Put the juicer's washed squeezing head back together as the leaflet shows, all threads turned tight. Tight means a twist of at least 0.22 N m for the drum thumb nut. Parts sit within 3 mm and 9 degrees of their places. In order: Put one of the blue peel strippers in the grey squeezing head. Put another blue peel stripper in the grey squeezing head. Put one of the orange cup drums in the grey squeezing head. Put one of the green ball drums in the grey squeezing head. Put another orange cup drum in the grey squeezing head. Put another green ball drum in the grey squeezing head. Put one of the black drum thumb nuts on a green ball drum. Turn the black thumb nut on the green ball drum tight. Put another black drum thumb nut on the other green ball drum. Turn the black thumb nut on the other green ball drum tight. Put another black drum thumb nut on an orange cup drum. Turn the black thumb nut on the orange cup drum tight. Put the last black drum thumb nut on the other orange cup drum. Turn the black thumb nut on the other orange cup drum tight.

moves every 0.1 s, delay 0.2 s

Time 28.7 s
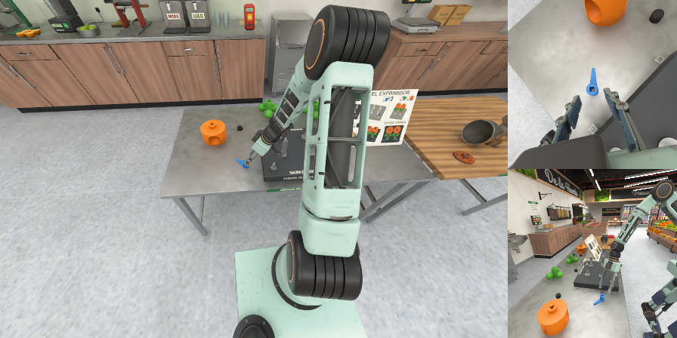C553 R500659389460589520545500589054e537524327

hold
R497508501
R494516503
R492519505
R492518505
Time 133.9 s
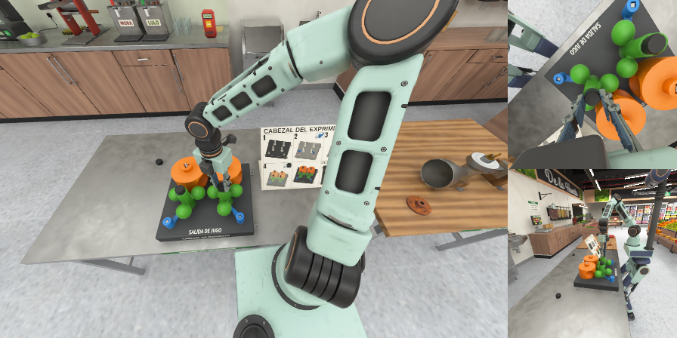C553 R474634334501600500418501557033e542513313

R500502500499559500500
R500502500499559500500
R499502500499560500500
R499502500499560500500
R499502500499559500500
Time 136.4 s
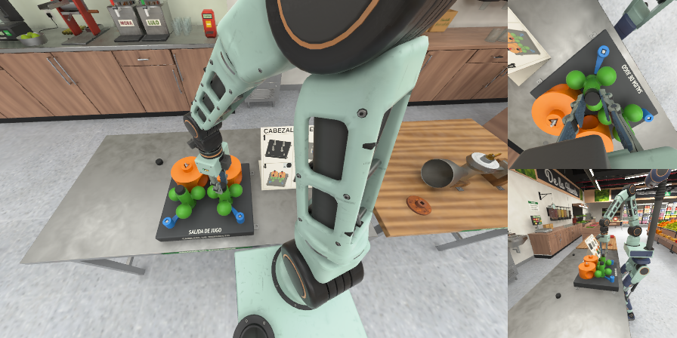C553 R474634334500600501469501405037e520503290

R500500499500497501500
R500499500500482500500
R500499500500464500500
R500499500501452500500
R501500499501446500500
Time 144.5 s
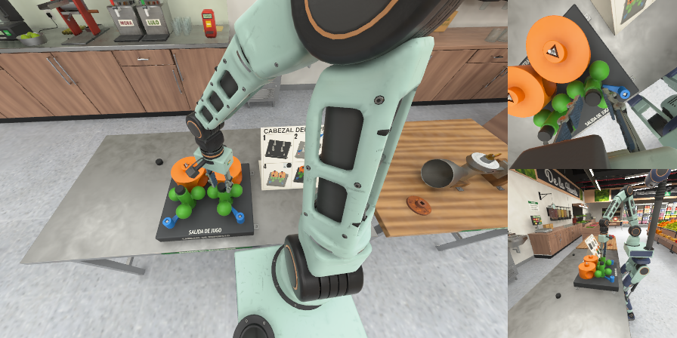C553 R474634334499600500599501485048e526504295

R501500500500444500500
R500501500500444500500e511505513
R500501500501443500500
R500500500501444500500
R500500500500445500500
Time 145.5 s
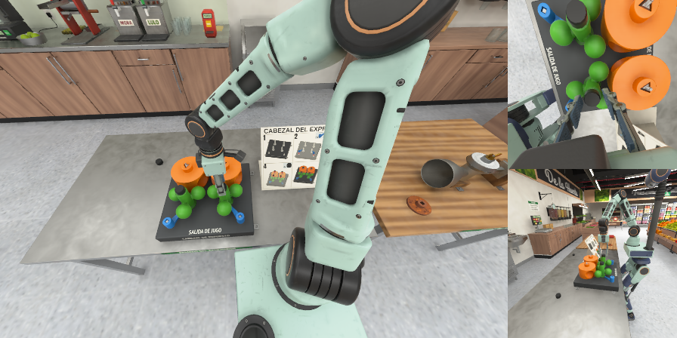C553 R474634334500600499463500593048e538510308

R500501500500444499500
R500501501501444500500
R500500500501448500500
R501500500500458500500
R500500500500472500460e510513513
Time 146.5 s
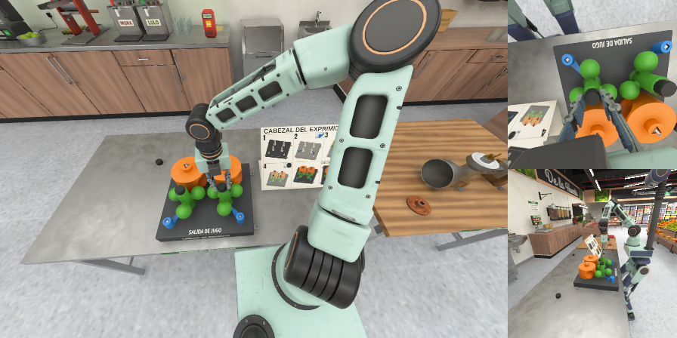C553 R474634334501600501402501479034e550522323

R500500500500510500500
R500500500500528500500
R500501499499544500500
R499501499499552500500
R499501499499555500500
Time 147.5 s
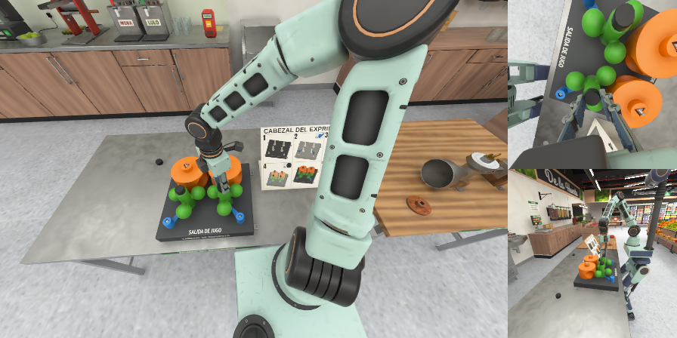C553 R475634334501600500455501590034e537510308

R498500500499556500500
R498500501499556500500
R498500501499556501500
R498500501499556501500e492497492
R498500501499555501500
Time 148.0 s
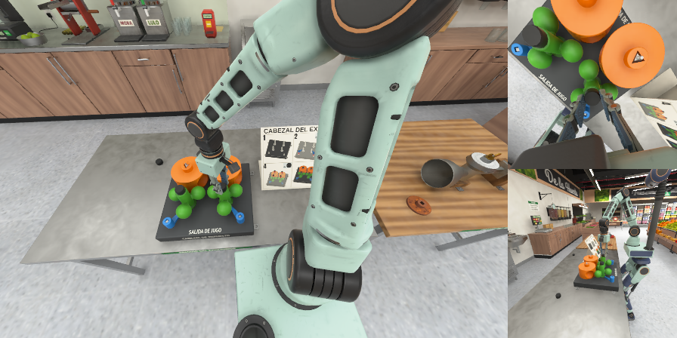C553 R475634334500600500556500583034e529505298

R498500502499556501500
R498500502499557501500
R499500502499556502500
R499500502500557502500
R499500502500555501500
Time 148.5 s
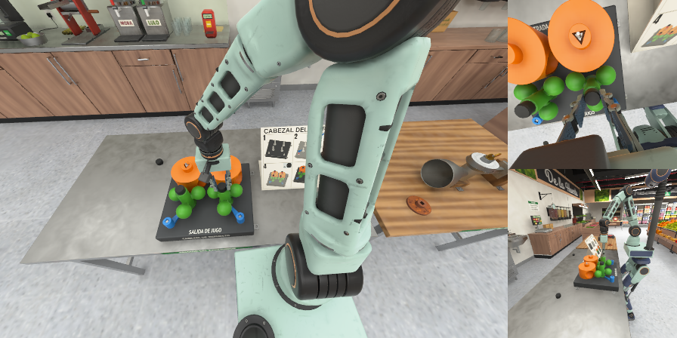C553 R474634334500600500600500492034e524504294

R499500502500557501500
R500500502500556501500
R500500502500556501500
R500500501500557501500e498500496
R500500501500552501500
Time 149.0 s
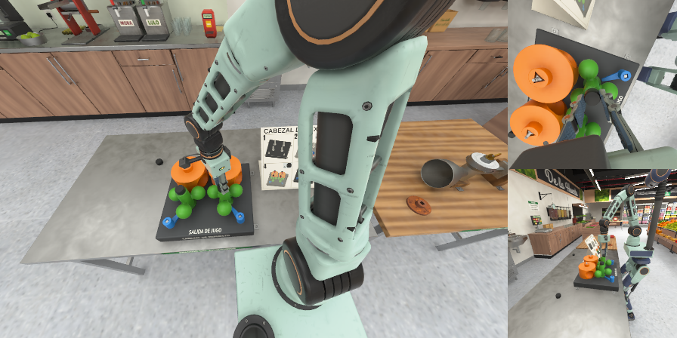C553 R474634334500600500543500410034e521503291

R500500501500543500500
R500500501500528500500
R500500501500513500500
hold
hold
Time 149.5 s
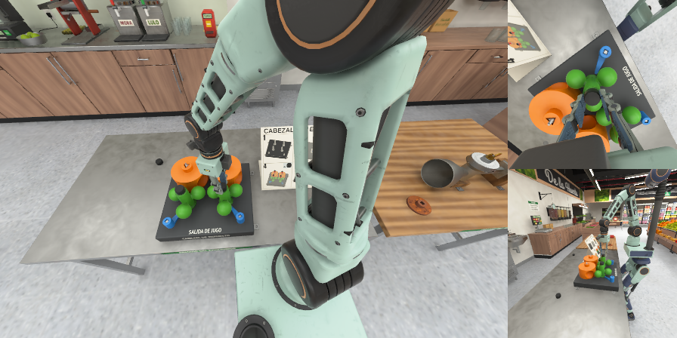C553 R474634334500600501469501405034e520503290

R500500500500500500514
hold
hold
hold
R501500500500497500500
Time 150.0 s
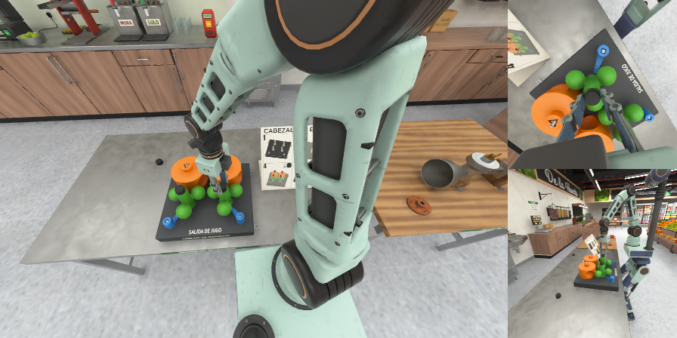C553 R474634334500600501468501405047e520503289

R500500500500482500500
R500500500501465500500
R500501500501454500500
R500500500500448500500
R500500500500446500500
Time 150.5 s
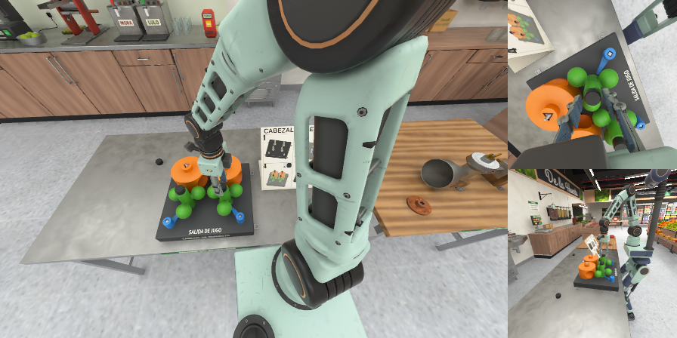C553 R474634334499600501503501400048e521503290

R500500500500446500500
R500500500501446500500e508501508
R500500500501447500500
R500500500500447500500
R499500500500447500500
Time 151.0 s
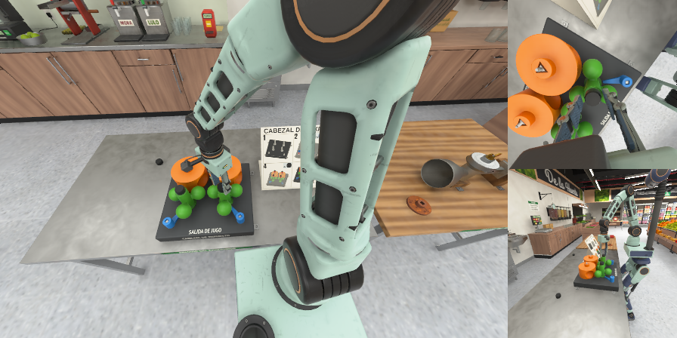C553 R474634334499600501586502449048e524504293

R500500500500447500500
R501500500500447500500
R500500500501446500500
R500501500501446500500
R500500500500447500500e512505513
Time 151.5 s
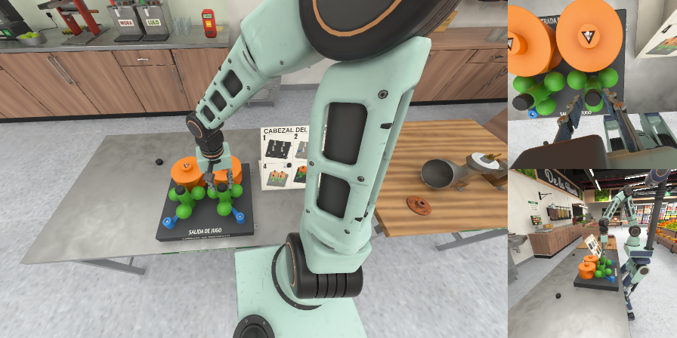C553 R474634334499600499589501545048e528505297

R500500500500446500500
R501500500500446500500
R500500499501446500500
R500500500501447500500e514508516
R500501500500448500500
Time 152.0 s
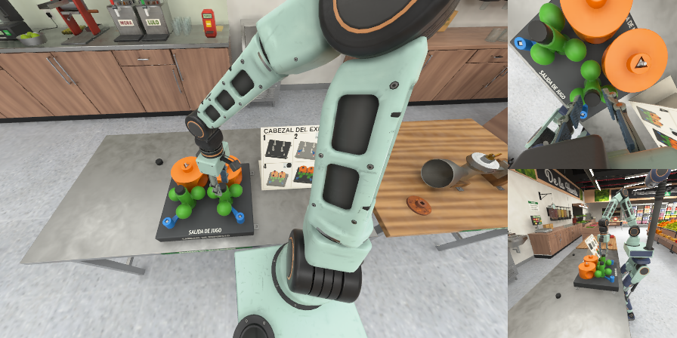C553 R474634334500600499510501600048e534508304

R500500501500455500500
R500500500501465500460
R500500499500481500460
R500500500500495500460
R500500501500500500460
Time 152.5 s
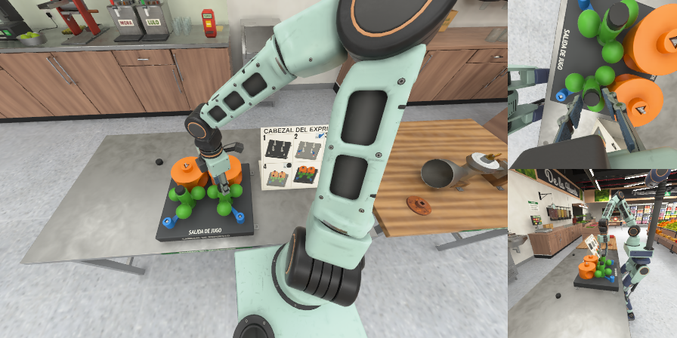C553 R474634334501600500434500575045e540512311

hold
hold
R499500501500504500500
R499500501500520500500
R499500501500538500500
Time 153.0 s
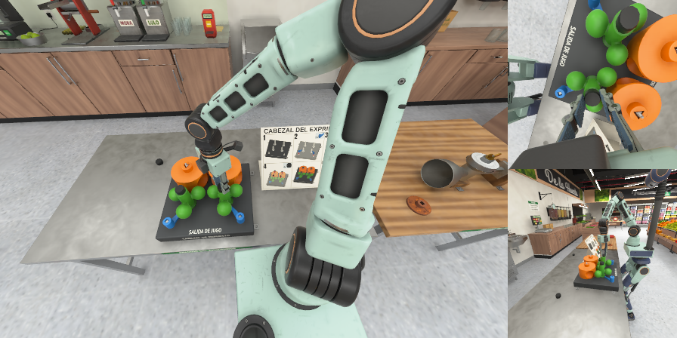C553 R474634334501600499433501575035e540512311

R499500501500550500500
R499500501500556500500e486492484
R499500501499559500500
R499500501499560500500
R499500500499560500500
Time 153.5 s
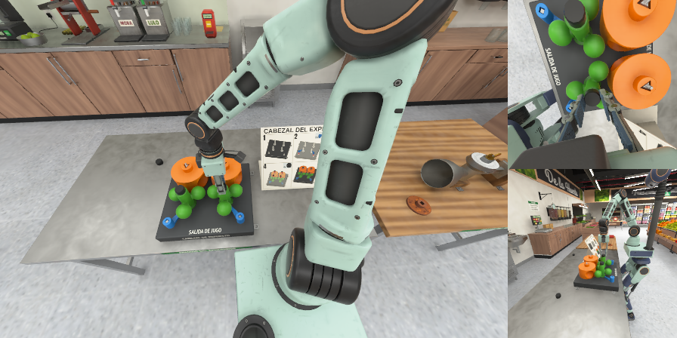C553 R474634334500600499506501600035e533507303

R499500501499559500500
R499500501499559501500
R499500501499559501500
R499500501499559501500
R499500501499559501500e495498493
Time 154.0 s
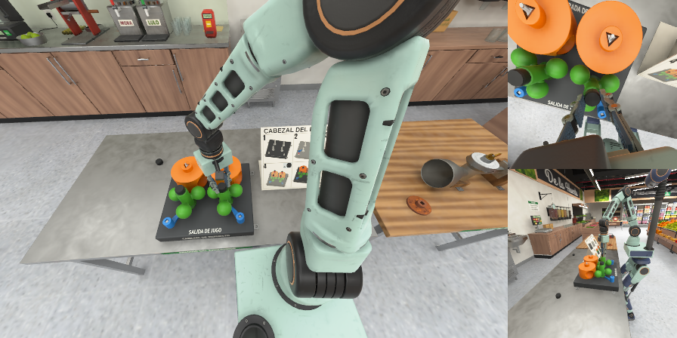C553 R474634334500600500592500540035e526505296

R499500501500558501500
R499500501500558501500
R499500501500558501500
R499500501500557501500
R499500501500549501500
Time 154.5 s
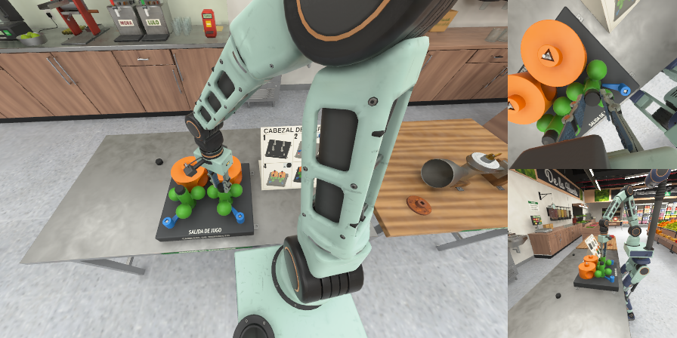C553 R474634334500600500578500437035e522504292

R499500501500538501500
R499500501500523501500
hold
R499500501501503500500
hold
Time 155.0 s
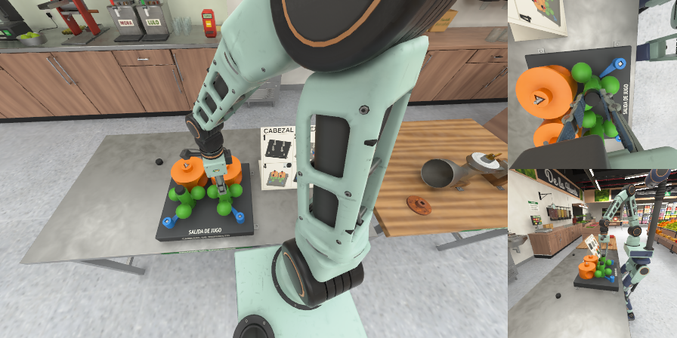C553 R474634334499600500522501403035e521503290

hold
R500500501500501501522
hold
hold
hold
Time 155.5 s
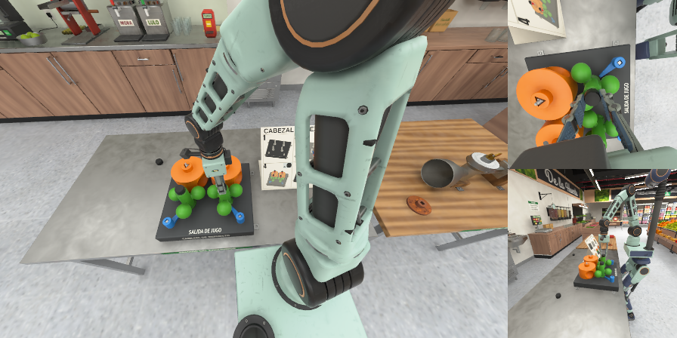C553 R474634334499600500521501402041e521503290

hold
hold
R500488500
R499477502
R497476514501498499500
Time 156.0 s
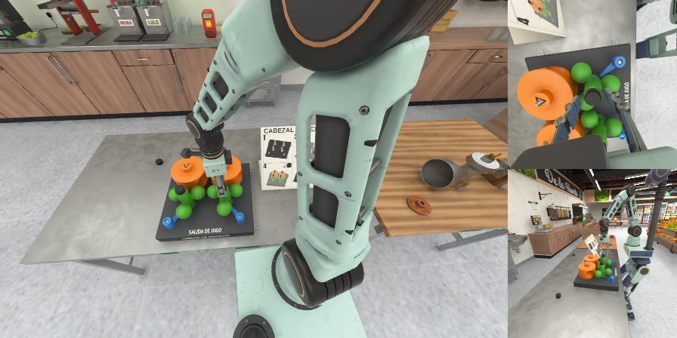C553 R474632334499600501520501402056e521503289

R495484529501496499500
R494491542501495499500e497508526
R496496549502494498500
R499499553502494498500
R500502554503493499500
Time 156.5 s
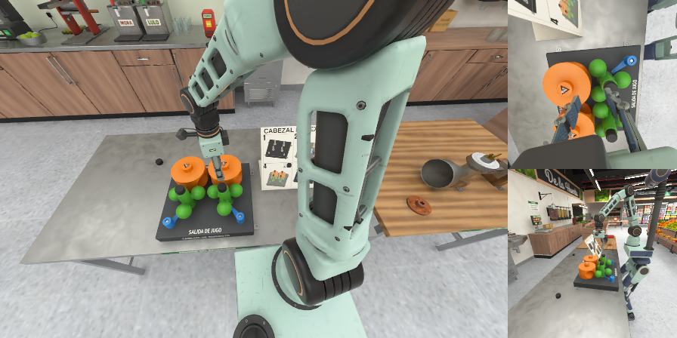C553 R472624351501600503527502404056e521505296

R504504553503492499500
R507504553503492498500
R510506552503492498500
R513507551503492498500
R516508550504491498500e504519528
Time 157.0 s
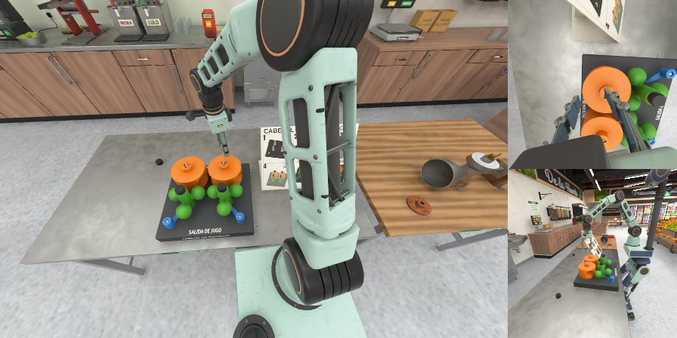C553 R475626380504600506541504409056e518515313

R519509549504491498500
R523510547503491498500
R525510546503491497500
R528511544503490497500
R530511541503490497500
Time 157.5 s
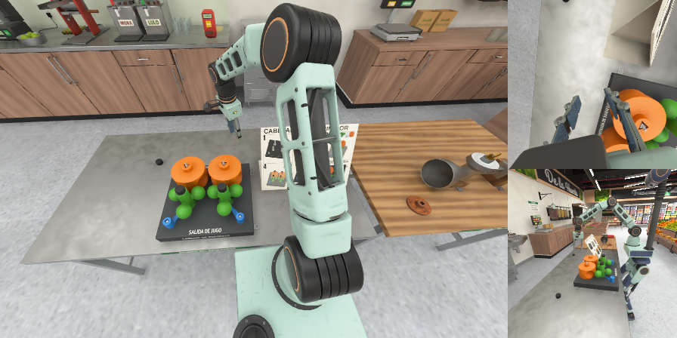C553 R486631406507599511556506418056e520527328

R534512540504491497500
R536513538504491497500
R537514535503491497500
R539515532502491497500
R541516530502492497500e519522514
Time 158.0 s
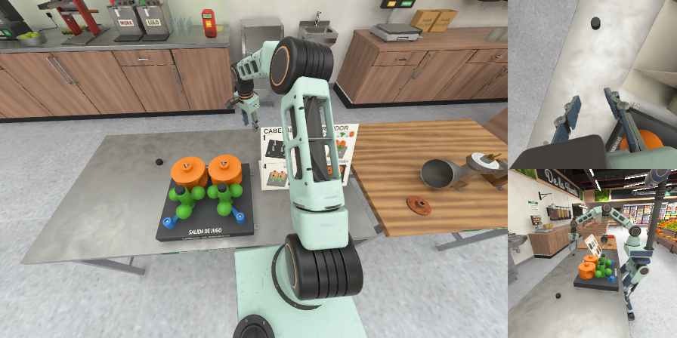C553 R504638427510598517570505429056e526538339

R542516528503492497500e520520512
R544517525503492496500e518519510
R545518523502493496500e518521510
R545520520502493497500
R544523517502493497500
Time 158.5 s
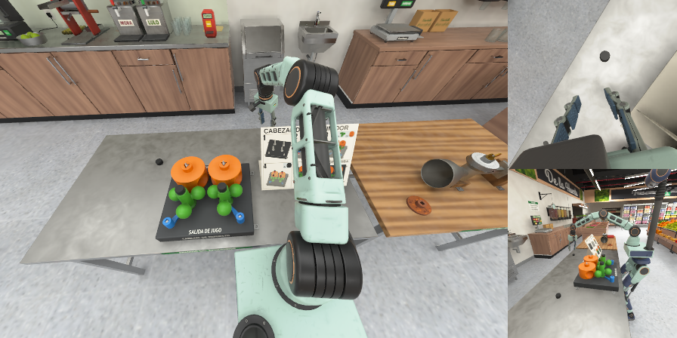C553 R527647442513597522581502441056e536551346

R541527513502494497500
R538530510502495497500
R526527506501496498500
R514522503501497499500
R504513501501499499500
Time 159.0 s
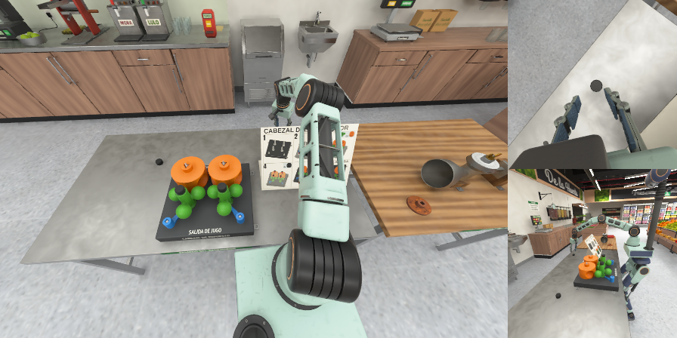C553 R548661448515596525587500450056e545562350

hold
hold
R500499500
hold
hold
R502509503500501500500
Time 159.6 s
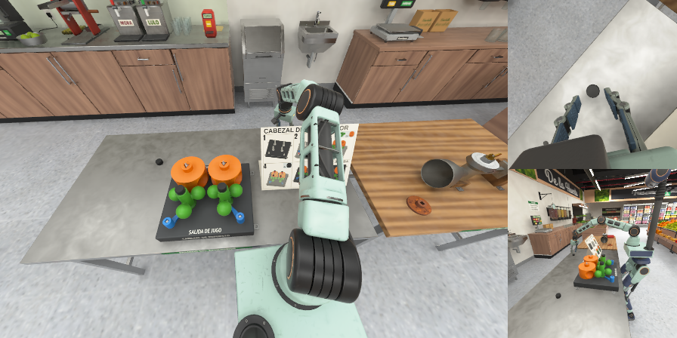C553 R549665449515595526587500451056e545564350

R504518506
R504522506500501500500
R503518505
R502510503
R501504501
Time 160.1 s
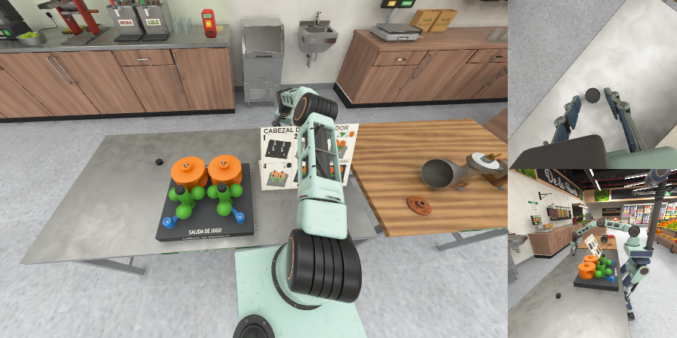C553 R550672451515595525586500450056e545572352

R500500500
hold
R500500500500500500460
R500500500500500500460
R500500500500500500460
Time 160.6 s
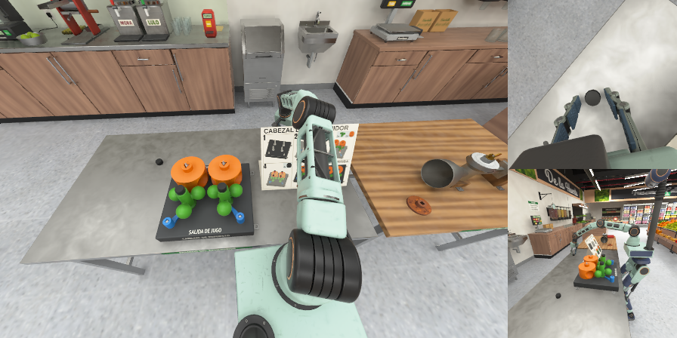C553 R551673451515595526586500450055e545573353

R500500500500500500460
R500500500500500500465
hold
hold
hold
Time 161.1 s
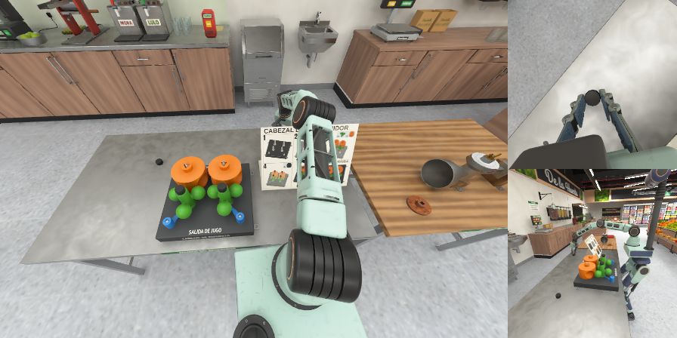C553 R551673451515595526586500450034e545573353

R500485500500499500500
R498469499499497500500
R493454497498492500500
R487450493496487500500
R478449488496483500500e505466488
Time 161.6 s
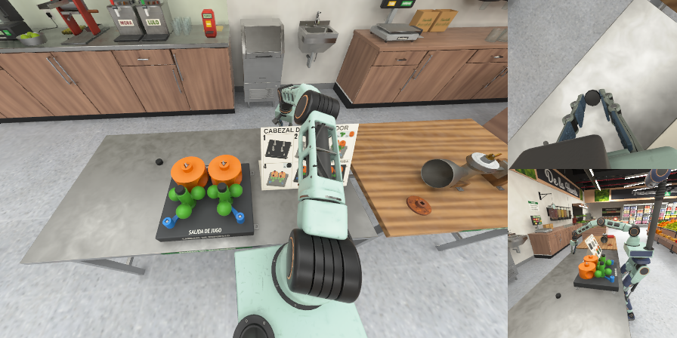C553 R549662451514596526589499455034e545565351

R470455482496482500500
R464460478496480500500
R461465474496478501500
R460471470496477501500
R458475467496476501500
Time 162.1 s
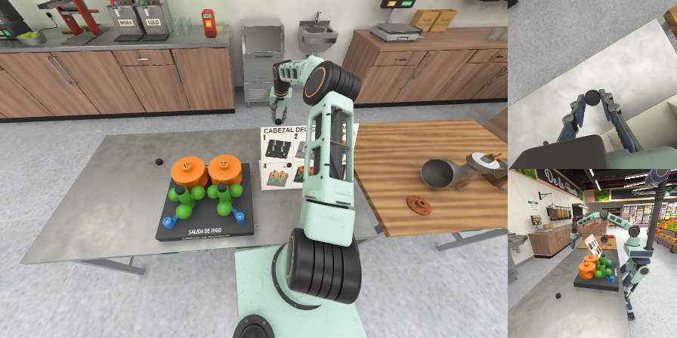C553 R533638441506597523599497489034e546545343

R457479465497475501500
R458481463497475502500
R460484462498475502500e507480483
R460486460498474502500
R462488458499475502500
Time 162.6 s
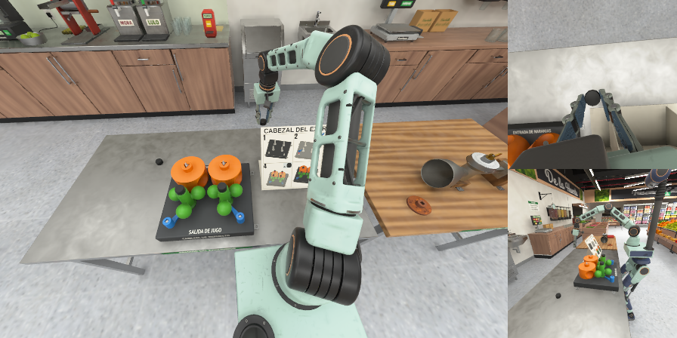C553 R511627421494598519594499535034e547531332

R463490457500476503500
R463491455500476503500
R465492454500476503500
R467494453501477503500e507487483
R468496451502478503500e507488483
